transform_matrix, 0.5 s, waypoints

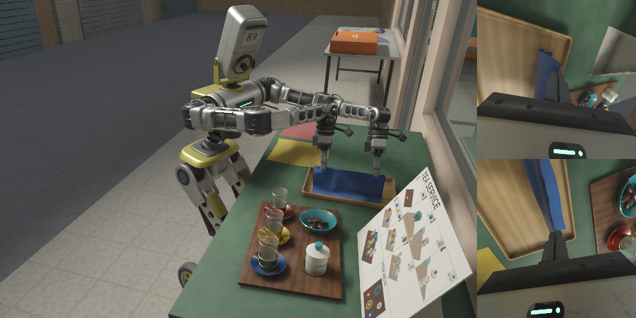R 480 4 105, 16 -21 -96, 36 -90 26, 2. L 653 75 105, 26 -38 -89, 33 -83 45, 2. Base. Camera 1018 -1136 755, -57 69 -45, 77 64 0
right matrix: 0.919 0.362 0.156 0.480 0.389 -0.896 -0.212 0.004 0.063 0.256 -0.965 0.105; gripper: 0.002
left matrix: 0.907 0.333 0.256 0.653 0.411 -0.829 -0.380 0.075 0.086 0.450 -0.889 0.105; gripper: 0.002
base: 0.000 0.000 0.000

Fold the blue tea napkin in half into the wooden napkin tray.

right matrix: 0.920 0.363 0.145 0.473 0.388 -0.895 -0.218 0.022 0.051 0.257 -0.965 0.087; gripper: 0.000
left matrix: 0.910 0.339 0.240 0.646 0.406 -0.845 -0.349 0.093 0.084 0.415 -0.906 0.088; gripper: 0.000
